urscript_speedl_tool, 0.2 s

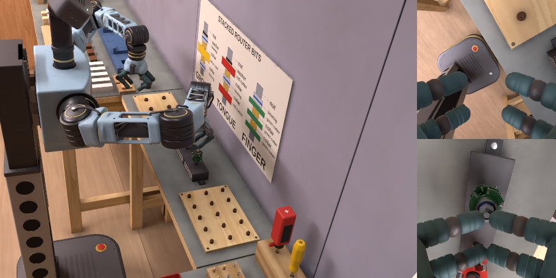R 35 945 1319, 0 100 -1, -85 0 -53, 3, tips 19 -9 109, 19 10 109, -19 7 108, -19 -7 108. L -205 870 1565, -3 100 1, 98 3 -21, 31, tips 19 23 109, 19 -24 109, -19 -23 109, -19 23 109. Base. Camera 1044, 5 57 82, 100 -9 0

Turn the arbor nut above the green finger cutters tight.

speedl(in_tool([0.009, -0.034, 0.000, 0.01, -0.01, 1.99]), a=5) # right
rq_move(255) # right
set_thumb([0.000, 0.009, -0.007]) # right
set_index([0.000, -0.013, -0.009]) # right
set_middle([0.000, -0.013, -0.009]) # right
set_ring([0.000, 0.019, -0.011]) # right
speedl(in_tool([0.000, 0.000, 0.000, 0.00, 0.00, 0.00]), a=5) # left
rq_move(184) # left
set_thumb([0.000, 0.000, 0.000]) # left
set_index([0.000, 0.000, 0.000]) # left
set_middle([0.000, 0.000, 0.000]) # left
set_ring([0.000, 0.000, 0.000]) # left
set_base([0.000, 0.000, 0.00])
